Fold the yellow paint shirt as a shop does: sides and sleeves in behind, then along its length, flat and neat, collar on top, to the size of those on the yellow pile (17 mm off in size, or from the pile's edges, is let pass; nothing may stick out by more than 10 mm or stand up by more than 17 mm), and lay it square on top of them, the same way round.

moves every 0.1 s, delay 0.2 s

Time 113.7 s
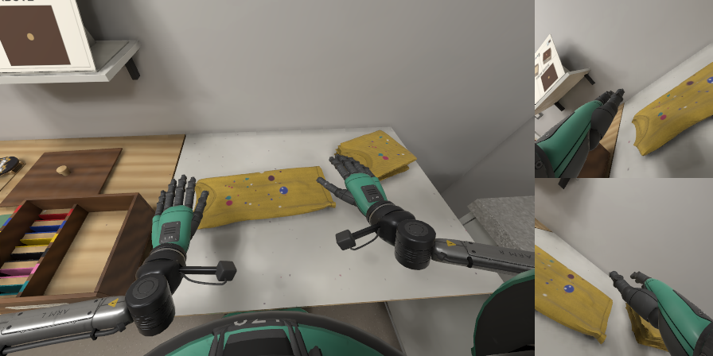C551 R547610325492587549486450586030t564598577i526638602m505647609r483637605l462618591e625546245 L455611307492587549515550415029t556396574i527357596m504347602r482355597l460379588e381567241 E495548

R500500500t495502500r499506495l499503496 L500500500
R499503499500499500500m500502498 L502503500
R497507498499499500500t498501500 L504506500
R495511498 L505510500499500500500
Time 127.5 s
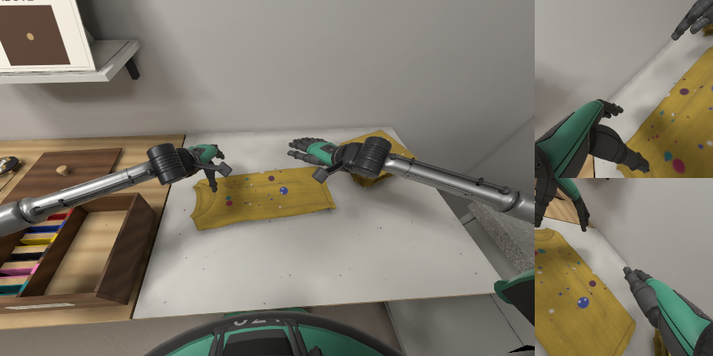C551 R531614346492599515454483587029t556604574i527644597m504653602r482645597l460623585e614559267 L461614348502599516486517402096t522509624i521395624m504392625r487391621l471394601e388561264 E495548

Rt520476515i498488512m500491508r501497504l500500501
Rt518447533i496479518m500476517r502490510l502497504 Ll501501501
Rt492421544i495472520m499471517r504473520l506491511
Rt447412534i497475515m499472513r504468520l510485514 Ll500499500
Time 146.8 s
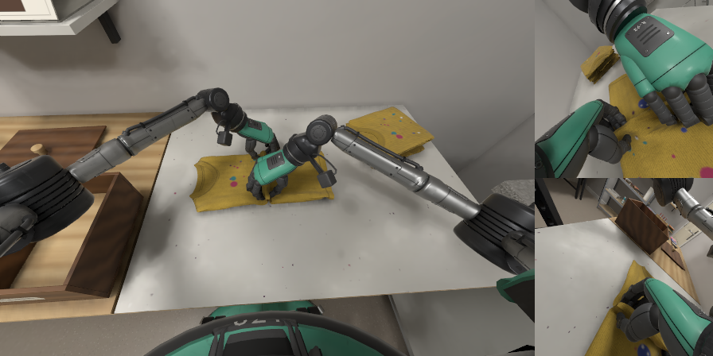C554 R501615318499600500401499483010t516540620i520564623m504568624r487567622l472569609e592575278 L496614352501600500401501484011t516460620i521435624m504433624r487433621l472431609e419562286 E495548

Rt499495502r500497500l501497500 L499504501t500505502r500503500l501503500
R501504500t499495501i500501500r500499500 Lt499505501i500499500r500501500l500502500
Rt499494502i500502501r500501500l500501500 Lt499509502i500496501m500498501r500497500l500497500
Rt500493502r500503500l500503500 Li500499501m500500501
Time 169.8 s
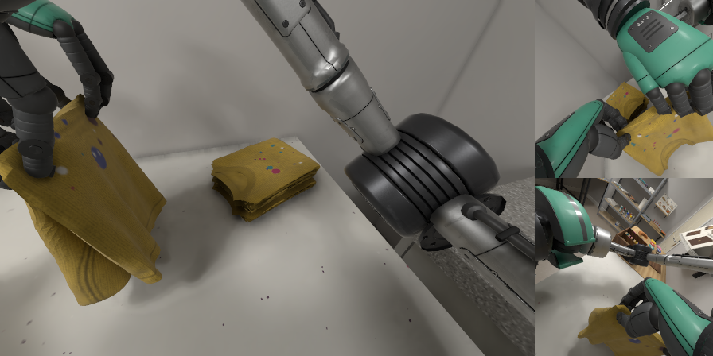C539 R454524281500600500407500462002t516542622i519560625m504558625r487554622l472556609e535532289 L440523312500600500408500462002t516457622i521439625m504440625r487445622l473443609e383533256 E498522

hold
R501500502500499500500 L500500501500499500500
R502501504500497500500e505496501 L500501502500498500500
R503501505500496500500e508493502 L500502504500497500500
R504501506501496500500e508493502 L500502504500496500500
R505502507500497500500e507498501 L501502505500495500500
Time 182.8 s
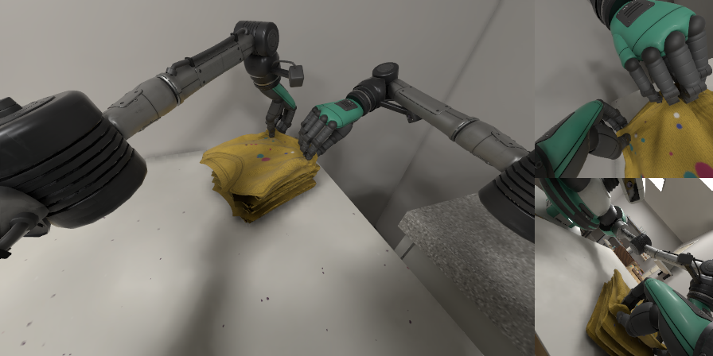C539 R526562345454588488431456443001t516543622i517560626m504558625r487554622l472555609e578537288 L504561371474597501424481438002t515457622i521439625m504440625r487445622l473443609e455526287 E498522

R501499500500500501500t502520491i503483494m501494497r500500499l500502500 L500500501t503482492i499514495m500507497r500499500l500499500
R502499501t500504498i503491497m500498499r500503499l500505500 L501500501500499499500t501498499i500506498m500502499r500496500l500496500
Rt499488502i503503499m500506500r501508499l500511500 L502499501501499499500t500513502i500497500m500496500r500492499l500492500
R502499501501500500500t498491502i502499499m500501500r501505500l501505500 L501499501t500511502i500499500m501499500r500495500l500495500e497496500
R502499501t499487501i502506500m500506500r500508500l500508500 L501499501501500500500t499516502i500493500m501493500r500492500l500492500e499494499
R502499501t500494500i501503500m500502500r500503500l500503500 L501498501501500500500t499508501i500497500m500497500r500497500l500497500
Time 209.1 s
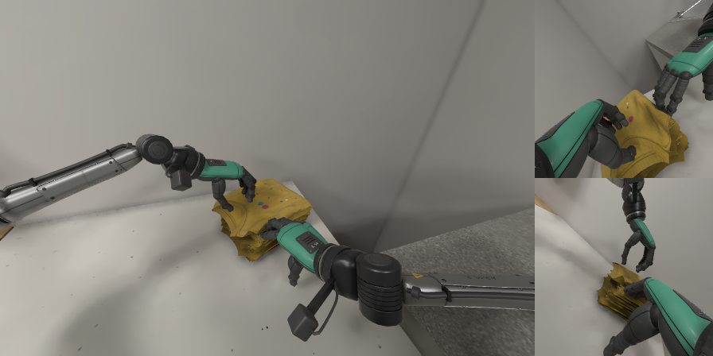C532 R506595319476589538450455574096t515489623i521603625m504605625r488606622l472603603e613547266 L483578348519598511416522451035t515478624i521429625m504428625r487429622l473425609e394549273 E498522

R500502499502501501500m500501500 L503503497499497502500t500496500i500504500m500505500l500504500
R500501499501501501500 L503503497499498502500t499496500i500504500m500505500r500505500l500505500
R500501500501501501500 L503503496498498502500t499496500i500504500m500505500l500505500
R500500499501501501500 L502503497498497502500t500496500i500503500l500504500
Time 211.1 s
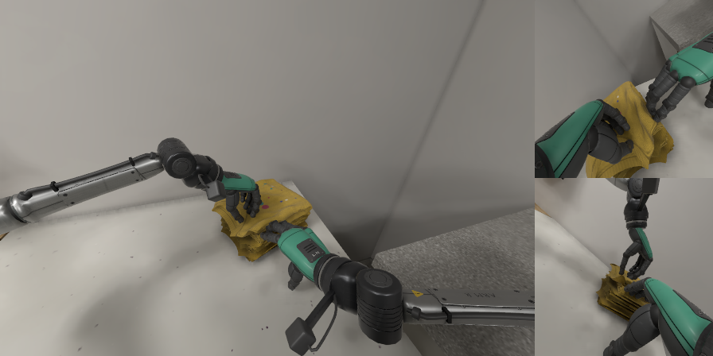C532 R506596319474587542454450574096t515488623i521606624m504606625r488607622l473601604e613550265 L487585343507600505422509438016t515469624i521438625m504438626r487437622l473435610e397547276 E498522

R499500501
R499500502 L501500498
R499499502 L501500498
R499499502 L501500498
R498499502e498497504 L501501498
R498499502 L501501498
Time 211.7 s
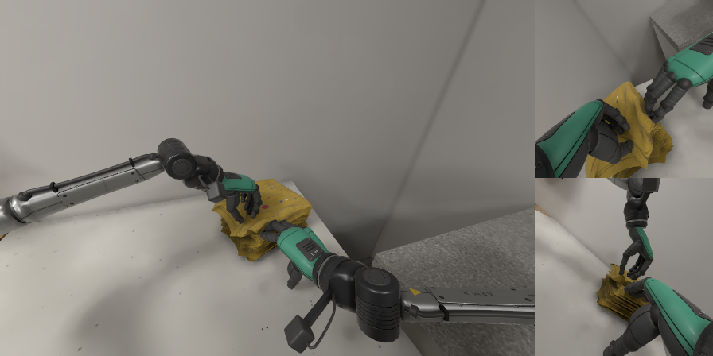C532 R505596319474587542454451574096t515488623i521606624m504606625r488607622l473602604e612550266 L487585343507600505422509438016t515469624i521438625m504438626r487437622l473435610e397547276 E498522

R498499502 L502500498
R498500502 L502499498
R498499502 L502500497
R498499502 L501500497e498496499
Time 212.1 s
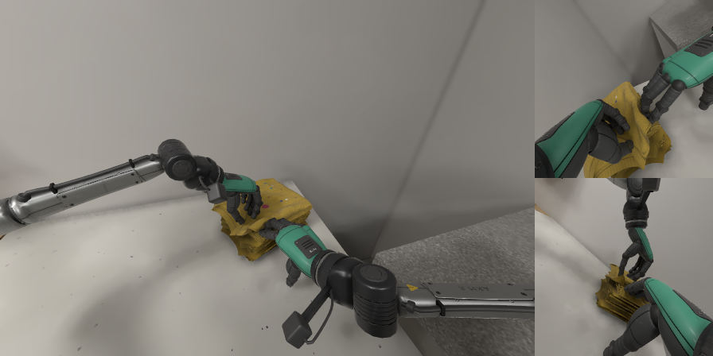C532 R505596320474587542454451574096t515488623i521606624m504606625r488607622l473602604e612549267 L488585342507600505422509438016t515469624i521438625m504438626r487437622l473435610e397547276 E498522

R498499503 L501500498501500500500
R498500503 L501500498
R498500502 L501501498
R498499502 L501500498
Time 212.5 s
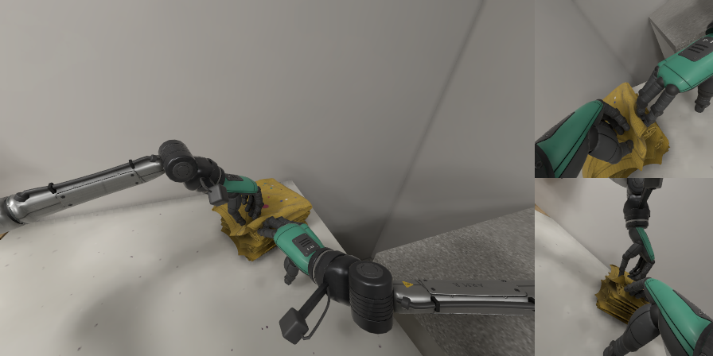C532 R504596321474587542454451574096t515488623i521606624m504606625r488607622l472602604e611549268 L488585341507600506422509438016t515469624i521438625m504438626r487437622l473435610e396546275 E498522

L502500498
R499499502 L502500498
R498500502501500500500 L501500498
hold
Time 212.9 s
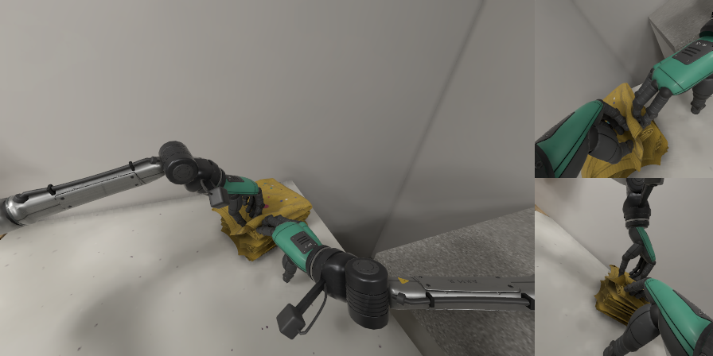C532 R503596322474587542454451574096t515488623i521606624m504606625r488607622l472602603e610549269 L489585340507600506422509438016t515469624i521438625m504438626r487437622l473435610e396546275 E498522

R499500501 L500500499
hold
hold
hold
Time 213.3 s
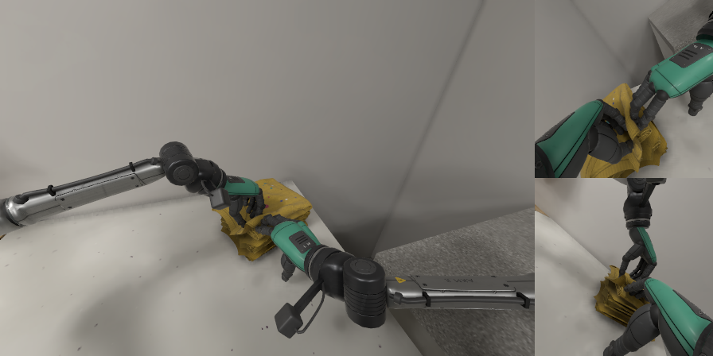C532 R503596323474587543454450573096t515488623i521606624m504606625r488607622l472602603e610550269 L489585340507600506422509438016t515469624i521438625m504438626r487437622l473435610e396546275 E498522

R500499500500500501500 L501499499
R499499500499500501500m500501500 L501498499499500501500
L502498499
L501498499500500500500
L501499498i500500501
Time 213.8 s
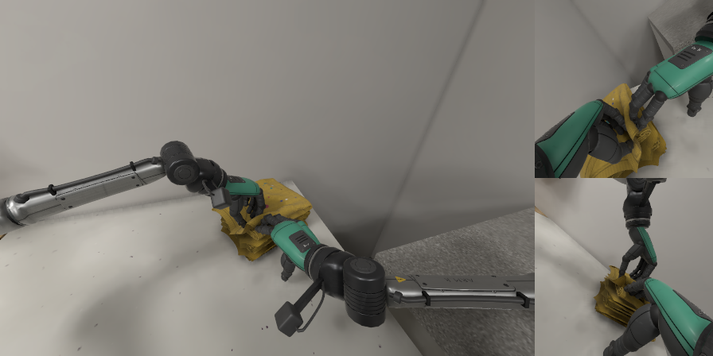C532 R502595323473587542454450573096t515488623i521606624m504606625r488607622l472603603e610549269 L489585340506600505422508438016t515469624i521438625m504438626r487437622l473435610e397546276 E498522

L501498498
hold
L502498499
L502498498
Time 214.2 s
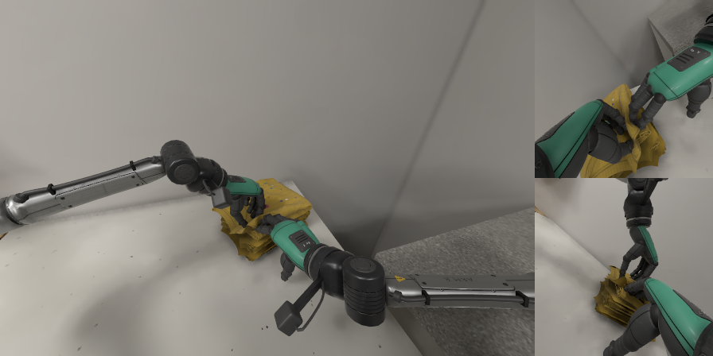C532 R502595323473587542454450573096t515488623i521606624m504606626r488607622l472603603e610550269 L490584339507600505422508438016t515469624i521438626m504438626r487437622l473435610e397546276 E498522

Rm500501499 L502498498i501500499
R500500500 L502498498
Rm500502499 L502498498
R501501500 L502498498
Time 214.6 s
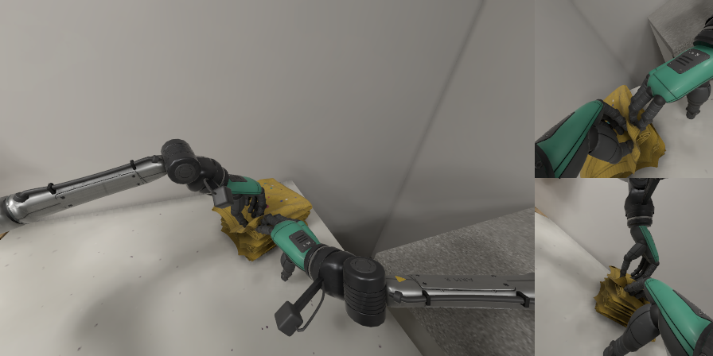C532 R503595323473587542454450573096t515488623i521606624m504605625r488607622l472603603e610550269 L490584339507600505422508438016t515469624i521438625m504438626r487437622l473435610e397546276 E498522

R501501499m500503500 L502499497
L503499497
R501500498 L502499497
R501500498 L503499497
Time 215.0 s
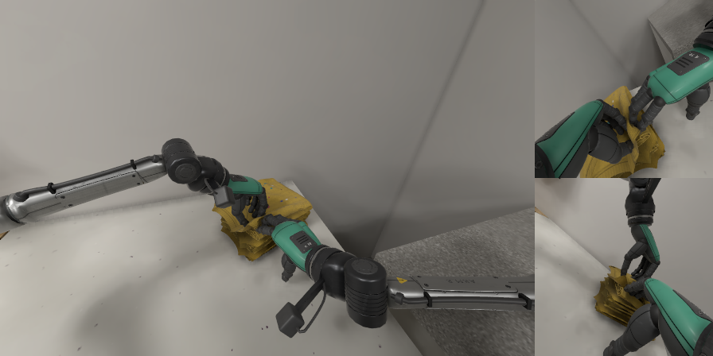C532 R503596322473586542454450573096t515488623i521606624m504606625r488607622l472603603e610550269 L491583338507600505422508438016t515469624i521438625m504438626r487437622l473435610e397546276 E498522

R502501497 L503500497
R502501497 L503500497
R502501497 L502500497
R502500497 L502499497i500499501
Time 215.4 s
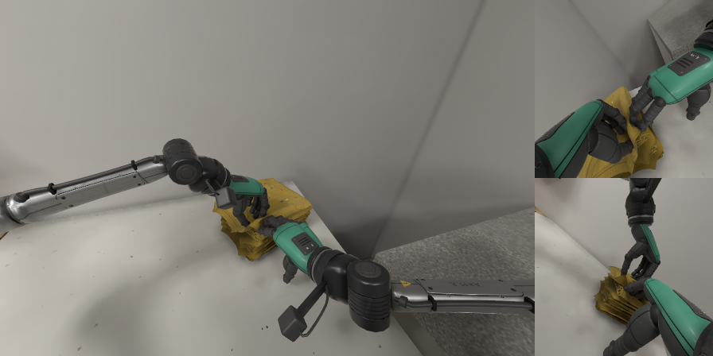C532 R504596321473586542454450573096t515488623i521606624m504606625r488607622l472603603e611550268 L492583337507600505422509438016t515469624i521438625m504438626r487437622l473435610e397546276 E498522

R502500496 L502499497
R503500496m501502500 L502499497
R503500496 L502500498
R502500496 L502500498
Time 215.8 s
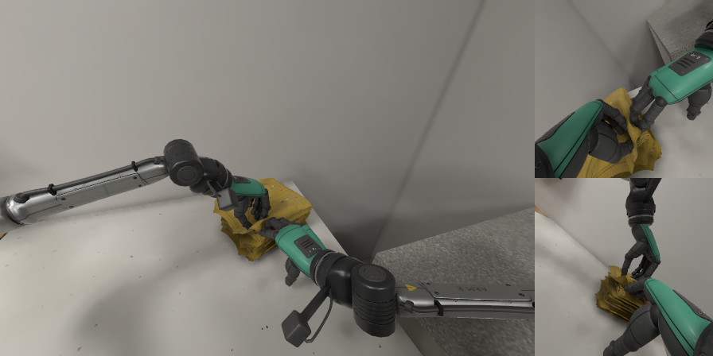C532 R505596320473587542454450574096t515488623i521606624m504607625r488607622l472603603e612550266 L492583336507600505422509438016t515469624i521437626m504438626r487437622l473435610e397546276 E498522

R502500496 L502500498
R503500497 L501500498
R503499497m500499500 L501500498
R503499496 L501501498i500501499
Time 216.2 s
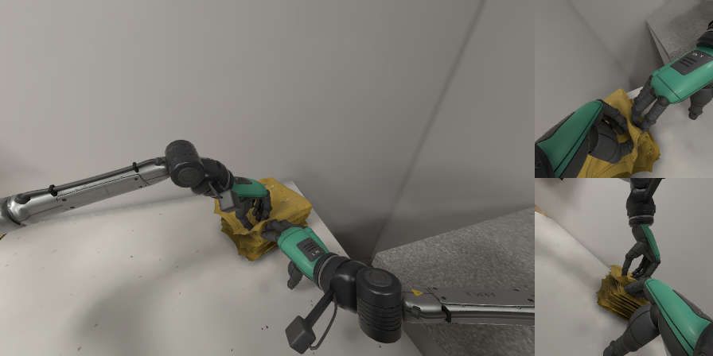C532 R506596319473587542454450574096t515488623i521606624m505608625r488607622l472603603e613550265 L493583336507600505422509438016t515469624i521437626m504438626r487437622l473435610e397546276 E498522

R503500496
R503500496m499499500 L501501499
R503500496 L501500499
R503500496 L501501498
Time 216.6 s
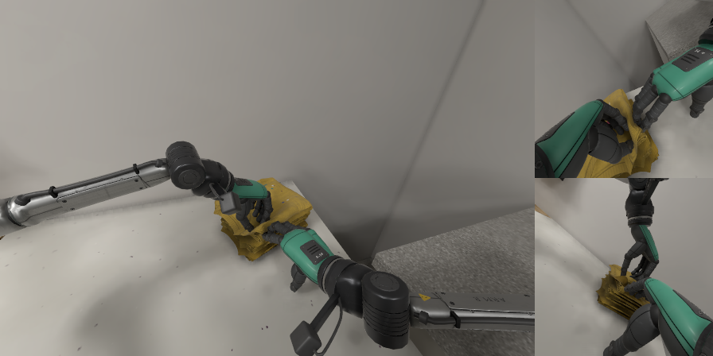C532 R507596317473587542454450574096t515488623i521606624m504607625r488607622l472603603e614550263 L493584335507600505422509438016t515469624i521438625m504438626r487437622l473435610e397546276 E498522

R503500496
R502500497 L501501499
R502500497
R502500497 L501501499
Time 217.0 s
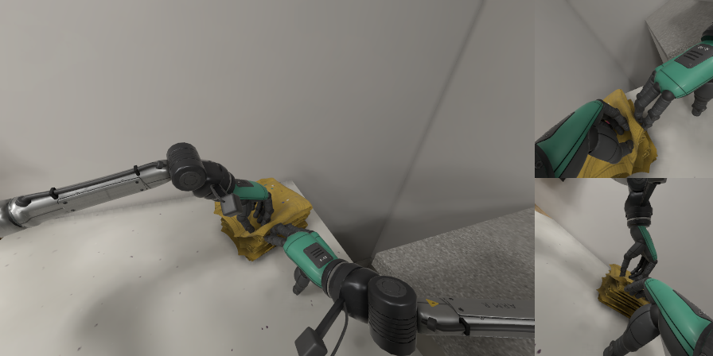C532 R508596316473587542454450573096t515488623i521606624m504607625r488607622l472603603e615550262 L494584335507600505422509438016t515469624i521438625m504438626r487437622l473435610e397546276 E498522

R502499497
R502499497
L500500499
R501500499
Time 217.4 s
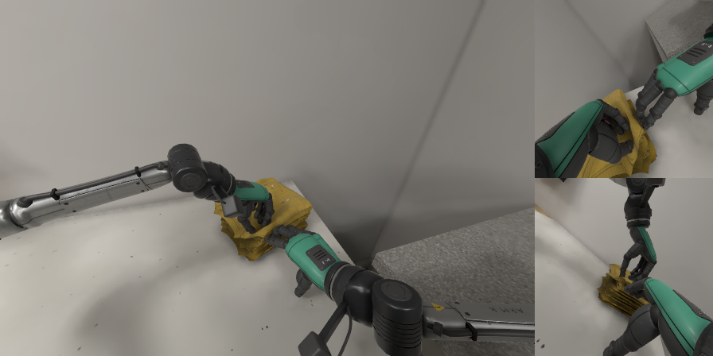C532 R509596315473587542454450574096t515488623i521606624m504607625r488607622l472603603e616549260 L494584335507600505422509438016t515469624i521438625m504438626r487437622l473435610e397546276 E498522

hold
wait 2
R500498500500499499500 L499496500
R501497500499499499500 L497491501
R501495501498499499500 L496488501
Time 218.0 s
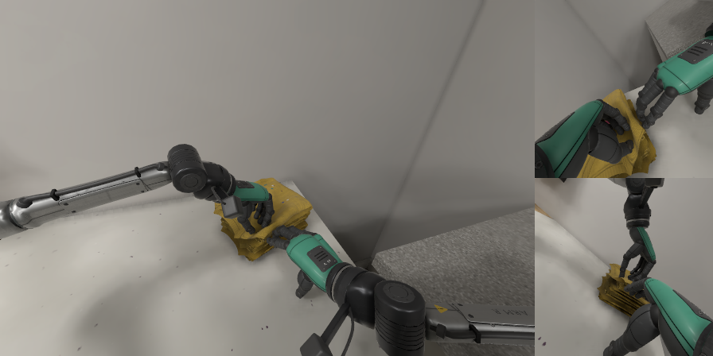C532 R509596314473587542454450574096t515488623i521606624m504607625r488607622l472603603e616549260 L494585334507600505422508438016t515469624i521438625m504438626r487437622l473435610e397546276 E498522

R501495501498499498500t500501501i500499501m500498500r500499500l500501500 L495488501
R501494501498498498500e501490501 L495490501
R501494501497498498500t500503501i500498501m500497500r500497500l500499501 L494492501
R502493501497498498500 L493494501501500499500
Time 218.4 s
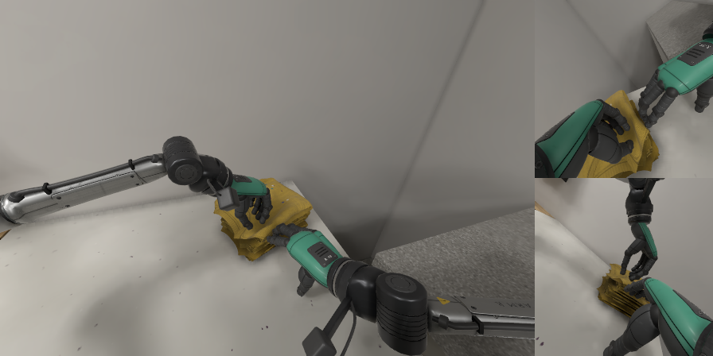C532 R510594315474588539452453574096t515488623i521605624m504605625r488606622l472603603e617547260 L492580335507600505422509438016t515469624i521438625m504438626r487437622l473435610e396545276 E498522

R501493500497498498500t500502501i500497501m500497500r500498500 L492496500502500498500
R501492499497498498500t500502501r500498500l500499501 L491498499502500497500
R501492499497498498500t500503500i500497500m500497500r500498500l500499501 L490498499502500497500
R501492499497498497500t500504501i500498500m500499500r500493500l500496502 L489497499502500497500
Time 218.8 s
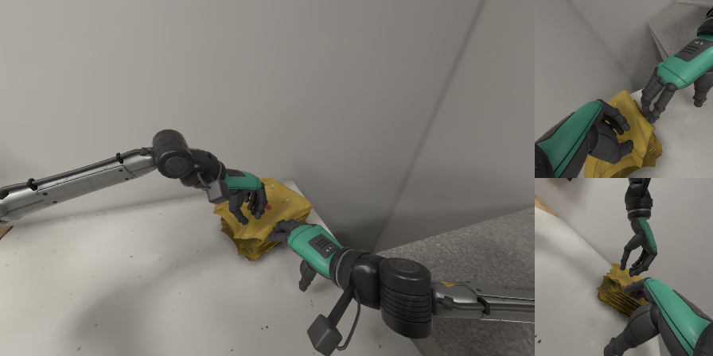C532 R510592315476591535448458574096t515491624i521602625m504602625r488603622l472601604e617543260 L489578335508599507422511439016t515469624i521438625m504438626r487437622l473435610e394545273 E498522

R501492500497498497500t500511502i500494501m500496500r500493500l500495502 L488498499503500497500
R500491501497498497500t500503500i500499500m500499500r500497500l500498501 L488498498503500497500
R500492501496498497500t500509501i500496501m500497500 L486498498503500497500
R500492500496498497500t500496499i500501499m500498500 L486498497503500496500
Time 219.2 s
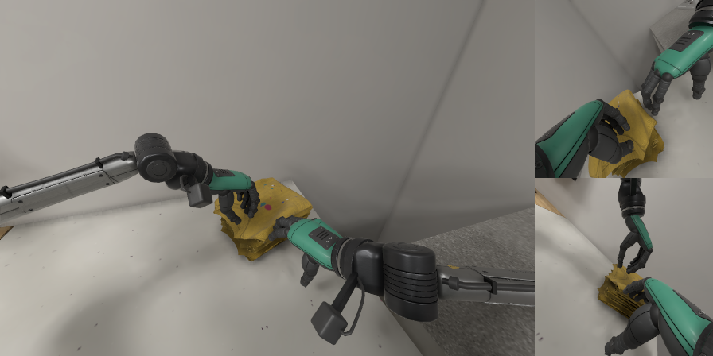C532 R511588314478593530444463574083t515500626i521597626m504599625r488596622l473595607e617540260 L484577335513598511423517439016t515469624i521438625m504438626r487437622l473435610e389546268 E498522

R499492500496498497500t500501500i500499500r500498500l499500500 L485499497502500496500e487498483
R498491501497499498500t501512501i500494501m500496501r500498500l500499500 L485499497502500496500
R498491502497499498500t500501499i500497500m500496500r500497500l500498501 L485498498503500496500
R497491504497500498500t500498499 L485500497503500496500
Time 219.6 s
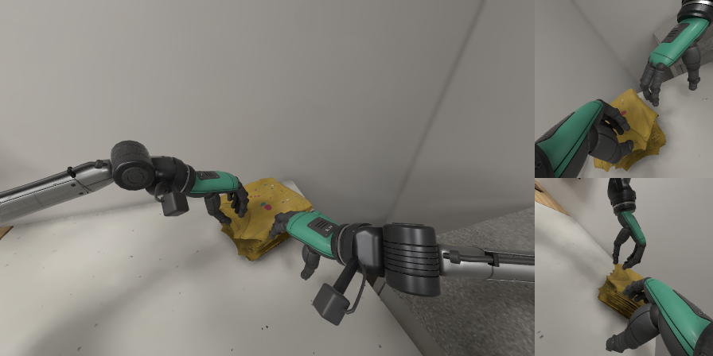C532 R511586315481595524441469575081t515500625i521596626m504597625r488596622l472595607e616537262 L479577334518597514423523440016t515469624i521438625m504438626r487437622l473435610e384546262 E498522

R494490506497500498500t500496499i500500499m500497500r500497500l499500500 L484499497503500496500
R493490507497500497500t500499500i500501500m500499500 L484499497503500496500
R492491508497500497500t500509500i500497500m500497500r500497500l500498501 L484499497503500497500
R492491509497500498500t500500499i500499500 L486499497503500497500
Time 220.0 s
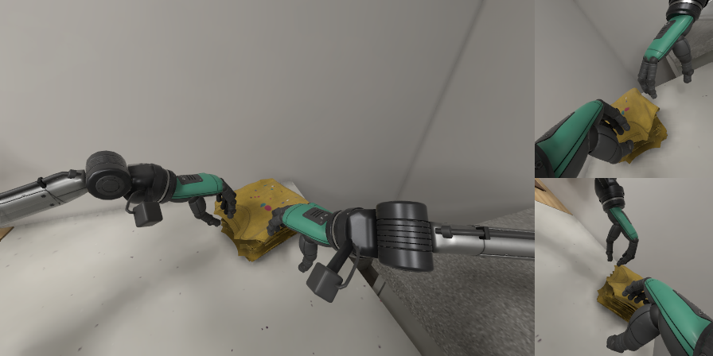C532 R509582316484597520440474576075t515502625i521593626m504592625r488592622l472593608e613534266 L473577334523595519425530441016t515469624i521438625m504438626r487437622l473435610e379546254 E498522

R492493509497500498500t500501500i500497500m500496500r500497500l501497501 L486500498503500496500
R492494509497500498500t500499500i500497500 L487501498502500496500
R491496508498500498500t500503500m500496500r500496500l500497501 L488501498502500496500
R492498508498500498500i500497500 L489501499503500496500
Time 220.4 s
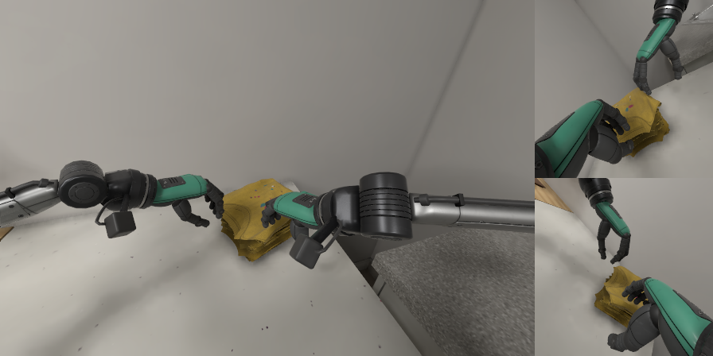C532 R506579320487598516439480577070t515505625i521590626m504589625r488589622l472590609e609531271 L467577333528593523427536442016t515469624i521438625m504438626r487437622l473435610e376546248 E498522

R493499508498500498500t500503500i500497500m500497500r500497500l500497500e491493509 L488502499503500496500
R493499508498500498500t500502500i500497500 L489503499503500496500
R493500508t500504500i500497500m500497500r500497500l500498500 L490504499503500496500
R493500508499500499500i500497500l500499500 L490504499503500496500
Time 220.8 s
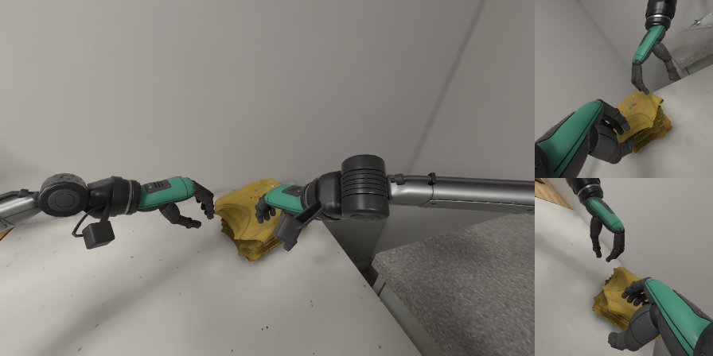C532 R503578323490599512439484577062t515508625i521586626m504585625r488586622l473586610e604528275 L462577332533591526429542444016t515469624i521438625m504438626r487437622l473435610e374546242 E498522

R493500508498500499500t500507500i500497500m500497500 L491505499503500496500
R493500507t501515498i500492499m500495499 L491505499503500496500
R493501507499500499500t500501500i500500499m500499500 L492505499503500496500
R494501507499500499500t500494500i500501500m500502500 L492505499502500497500
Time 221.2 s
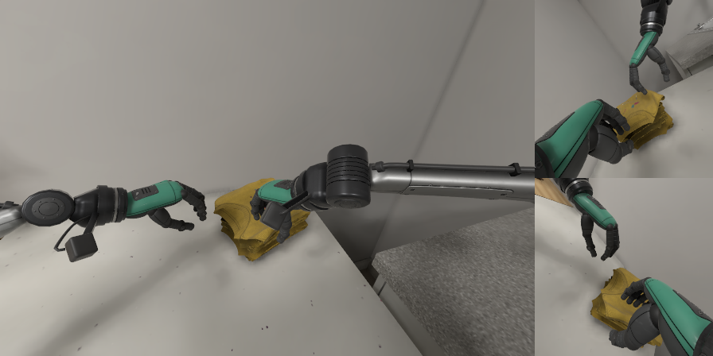C532 R500578326492599510438487578053t515514625i521582626m504582625r488583622l473585609e601527278 L459579332538587530432549446016t515469624i521438625m504438625r487437622l473435610e373546238 E498522

R494501507499500499500 L493505500502500497500
R495501507499500499500i500501500 L493505500502500497500
R495501506499500499500 L494505500502500498500
R495501505499500499500 L495504500502500498500
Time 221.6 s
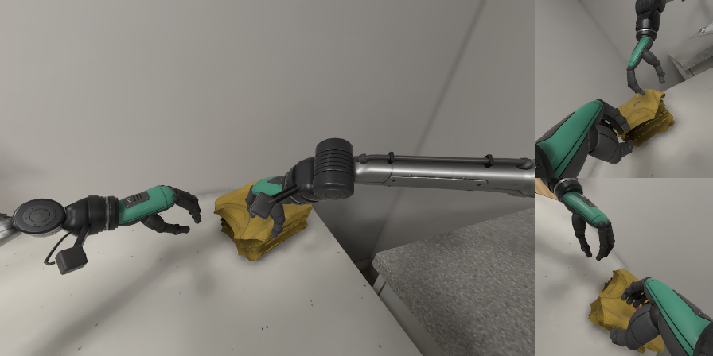C532 R497579330494599508438490578055t515512624i521582625m504582625r488583622l473585609e597527281 L455581332543584534434554448016t515469624i521438625m504438626r487437622l473435610e372546235 E498522

R496501505 L496503500502500498500
L497502499
R499500501
hold
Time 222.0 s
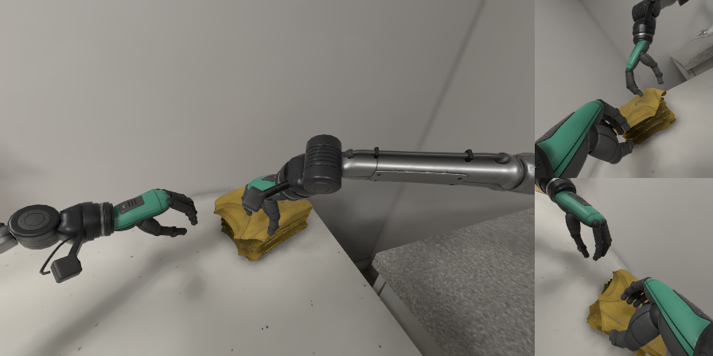C532 R496580331495600507438491578056t515511624i521582625m504583625r488583622l473585609e595527282 L454583332545582536436557449016t515469624i521438625m504438626r487437622l473435610e372547233 E498522

hold
R500501500t500497500i500502500m500502500r500502500l500502500
R500503500i500503500m500503500r500503500l500503500
R500505500
R501506499
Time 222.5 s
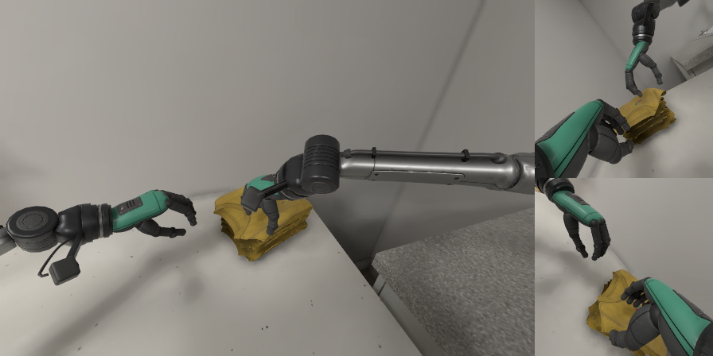C532 R496580332495600507438491578059t515509624i521584625m504584625r488585622l472587609e595527283 L453582332545582536436557449016t515469624i521438625m504438626r487437622l473435610e372546233 E498522

R501507499499501500500
R501507499
R500507500
R500507499
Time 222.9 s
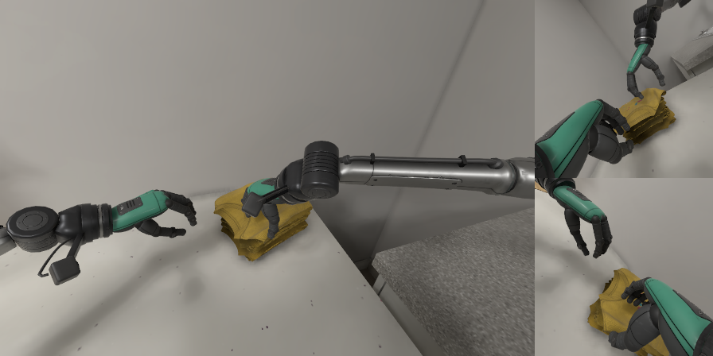C532 R496583331495600507439492578061t515509624i521585625m504585625r488586622l472588609e595529283 L453582332545582536436557449016t515469624i521438625m504438626r487437622l473435610e372546233 E498522

R500506499e500499500
R500506499
R500505500
R500505500
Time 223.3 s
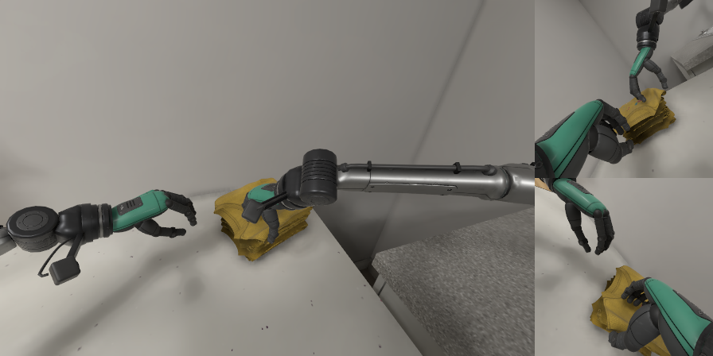C532 R496585331495600507439491578061t515509624i521585625m504585625r488586622l472588609e595529283 L453582332545582536436557449016t515469624i521438625m504438625r487437622l473435610e372546233 E498522

hold
hold
Rt500501500i500499500r500498500l500498500
Rm500498500l500500499
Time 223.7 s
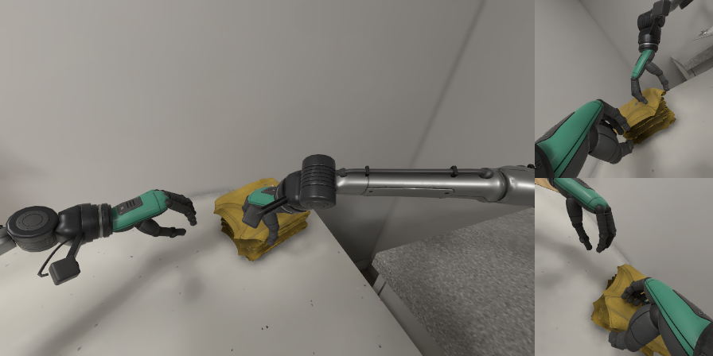C532 R496587331495600507439491578061t515509624i521585625m504585625r488586622l472588609e595530283 L453582332545582536436557449016t515469624i521438625m504438625r487437622l473435610e372546233 E498522

Rt500502500i500497500m500497500r500498500l500499500
Rt500504500m500499500r500498500l500498500
R500499501t500510500i500495500m500498500r500497500l500496500
R499499501t500502500i500498500m500499500
R498500501t500508499i500495500m500496500r500493500l500494500
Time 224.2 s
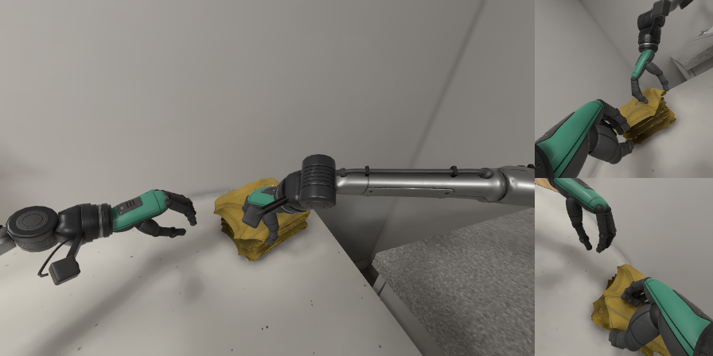C532 R496587331495600507439491578056t515512624i521582625m504583625r488583622l473585609e595530283 L453582332545582536436557449016t515469624i521438625m504438625r487437622l473435610e372546233 E498522

R499500501t500498500i500499500m500498500r500498500l500499500
R499500502t500502500i500498500m500499500r500496500l500496500
Rt500498500m500497500r499500500l500500499
R499499501t500501500i500498500r500499500l500499500
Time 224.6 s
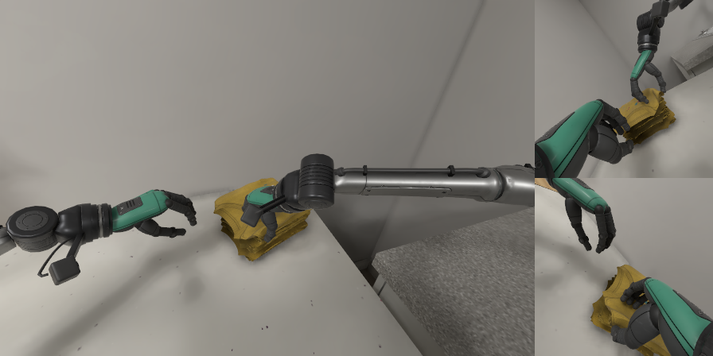C532 R495587332495600507439491578048t515517624i521578625m504580625r488578622l472580609e594530283 L453582332545582536436557449016t515469624i521438625m504438625r487437622l473435610e372546233 E498522

R499499501t500502500m500499500r500496500l500497500
R499500501t500509499i500496500m500499500l500496500
R499500501t500501500i500499500r500498500l500498500
R499500501t500508499i500495499m500496499r500497500l500497500
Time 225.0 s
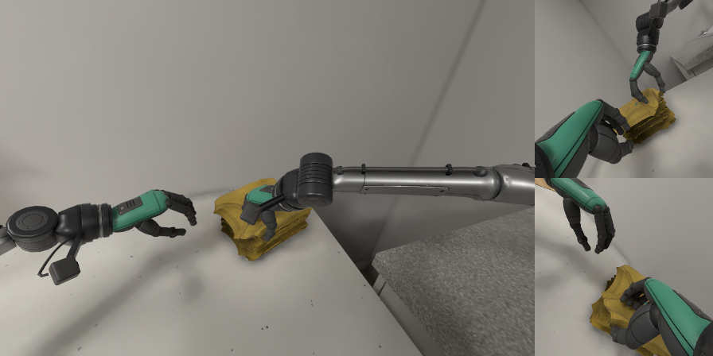C532 R495587332495600507439492578044t515518624i521577625m504578625r488575622l472577609e594530284 L453582332545582536436557449016t515469624i521438625m504438626r487437622l473435610e372546233 E498522

R498499501t500498501i500498500m500498500r499500500l500500501
R498499501t500501500i500499500r500498500l500497500
R499499501t501510498i500495500m500497500r500497500l500496500
R499499502t500501500i500497500m500496500r500498500l500498500
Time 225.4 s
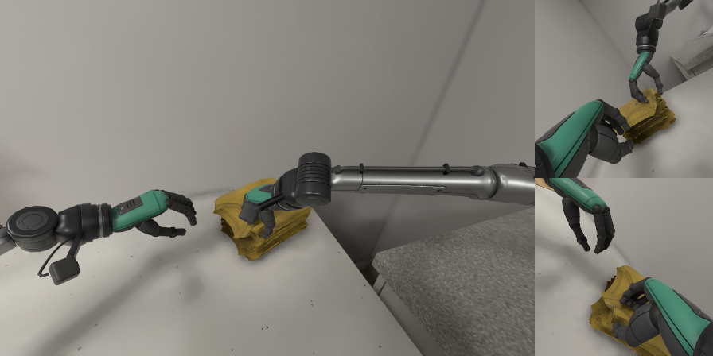C532 R494587333495600507439492578037t515522624i521573625m504576625r487573622l472575609e593530284 L453582332545582536436557449016t515469624i521438625m504438626r487437622l473435610e372546233 E498522

Ri500501500m500498500r500499500l500499500
R499500501t500502500i500499500m500499500r500497500l500497500
R499500501t500500501i500499500m500498500r500499500l500499500
R499499501t500502500m500499500r500497500l500497500
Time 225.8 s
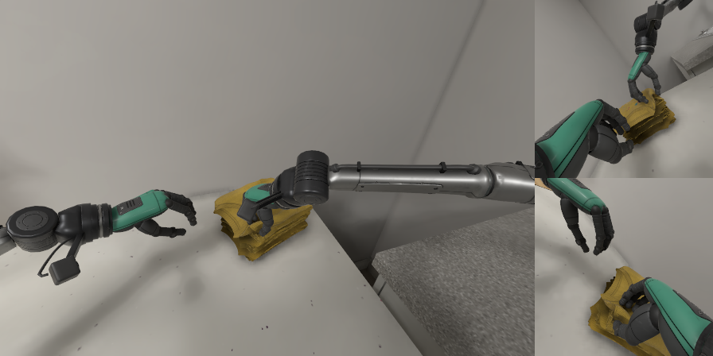C532 R494587334495600507439492578032t515525624i521571625m504572625r487570622l472572609e592530285 L453582332545582536436557449016t515469624i521438625m504438625r487437622l473435610e372546233 E498522

R499499501t501512497i500494499m500496499r500497500l500497500
R499499501t500502500i500497500m500496500r500498500l500498500
R499499502t499498501i500498501m500496501
Rt499500500i500500501m500500501r500498500l500498500
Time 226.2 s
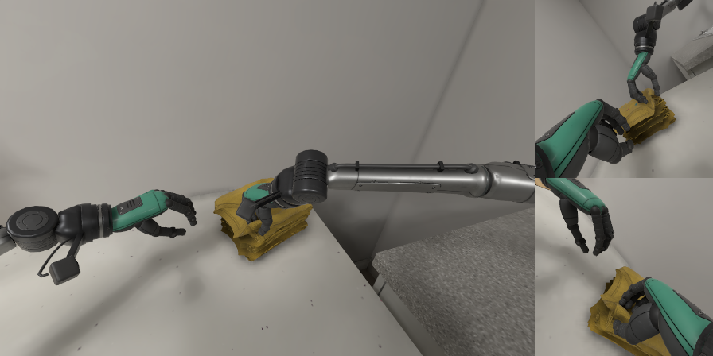C532 R494587334495600507439492578020t516533623i521566624m504569625r487567622l472568609e592530285 L453582332545582536436557449016t515469624i521438625m504438625r487437622l473435610e372546233 E498522

R499499501t501516495i500492498m500497499r500496500l500497500
R499500501t503528489i500486495m500493497r500496500l501496500
R499500501t500495502i500500501m500498500r500501500l501500500
R499500501t499493503i500502501r500497500l500497500
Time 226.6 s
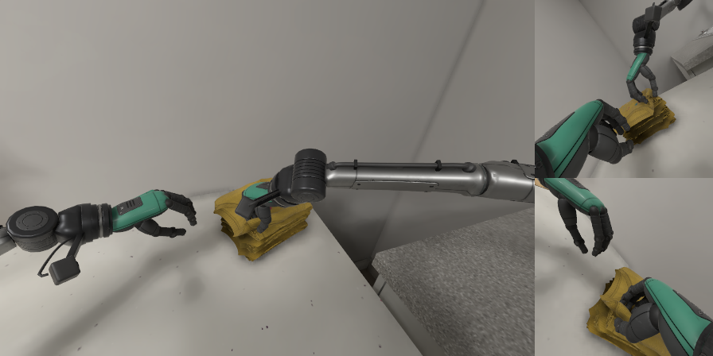C532 R493586335495600507439491578009t516540621i521561624m504566625r487564622l472566609e591530285 L453582332545582536436557449016t515469624i521438625m504438625r487437622l473435610e372546233 E498522

Rt500502500i500496499m500498500r500496500l500497500
Ri500494498r500495500l500496500
Rt500504499i500497500
Rt500498501i500500501r500498500l500498500
